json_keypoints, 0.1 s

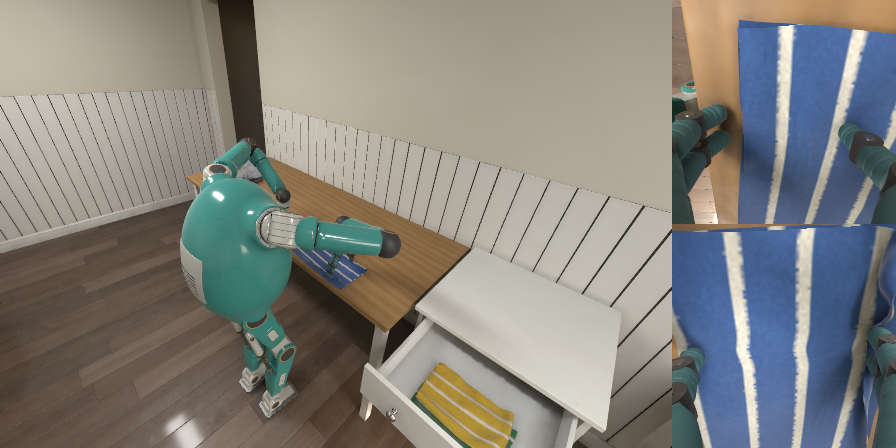R 350 -175 817, 0 -1 -100, -100 -1 0, 126, tips 0 -75 146, 12 74 147, -12 77 146. L 315 207 817, 0 0 -100, 100 1 0, 90, tips 0 54 146, 12 -53 147, -12 -53 147. Base. Camera -398 -843 1666, 62 59 -52, 71 -70 5
{"right": {"points": [350.4, -173.1, 937.1, 423.3, -173.9, 817.1, 277.2, -175.3, 817.2], "thumb": [0.0, -74.9, 145.5], "index": [11.5, 74.4, 146.9], "middle": [-11.5, 76.9, 145.5]}, "left": {"points": [315.1, 207.7, 936.6, 370.1, 207.8, 816.7, 260.2, 206.6, 816.6], "thumb": [0.0, 53.9, 145.7], "index": [11.5, -53.5, 146.8], "middle": [-11.5, -52.8, 146.6]}, "base": [0.0, 0.0, 0.000]}

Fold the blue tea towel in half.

{"right": {"points": [343.1, -173.1, 938.7, 419.5, -173.5, 821.0, 274.0, -175.6, 816.6], "thumb": [0.0, -75.3, 145.4], "index": [11.5, 72.7, 147.2], "middle": [-11.5, 72.9, 146.8]}, "left": {"points": [315.1, 208.6, 938.7, 367.5, 208.8, 818.2, 260.3, 207.5, 819.2], "thumb": [0.0, 51.1, 146.0], "index": [11.5, -53.1, 145.9], "middle": [-11.5, -52.5, 146.6]}, "base": [0.1, 0.0, 0.000]}
